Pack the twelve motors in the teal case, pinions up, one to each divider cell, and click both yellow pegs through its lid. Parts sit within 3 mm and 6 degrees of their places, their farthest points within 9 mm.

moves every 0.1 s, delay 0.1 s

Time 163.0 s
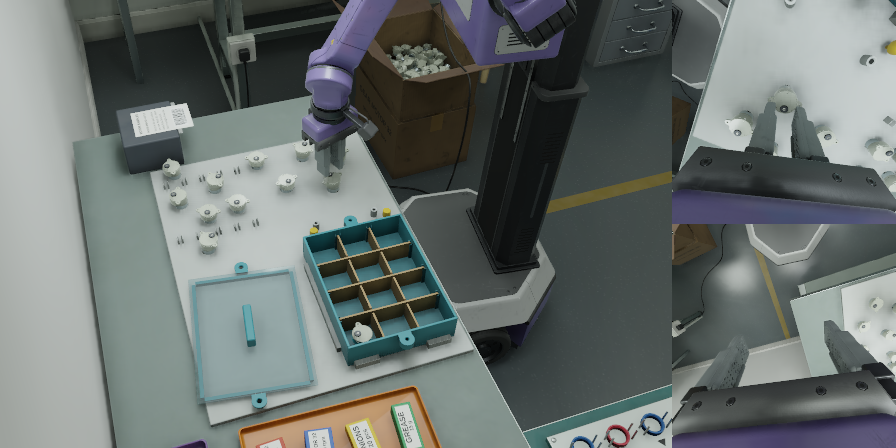C547 R510695598500600500520500402094e529612675 L501747514500600500422500438022e543619515

L500507500
L500513500
L500514500
L499511499
hold
hold
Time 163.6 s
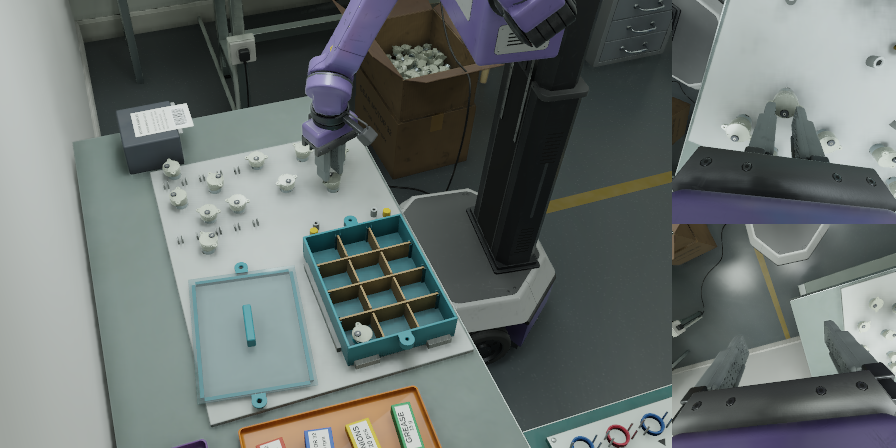C547 R510695598500600500520500402094e529612675 L501751514501600500422501438022e540621514

hold
L501500500500500500478
hold
hold
hold
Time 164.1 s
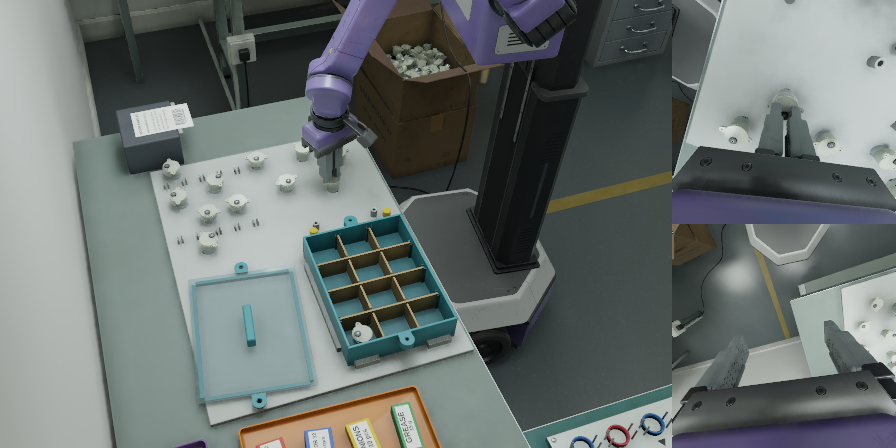C547 R510695598500600500520500402094e529612675 L501751514500600500422501438010e540621514

L500498500
L500489500
L500478499500499500500
L502464492500493500500
L506456481500487500500
L511461464500481500500
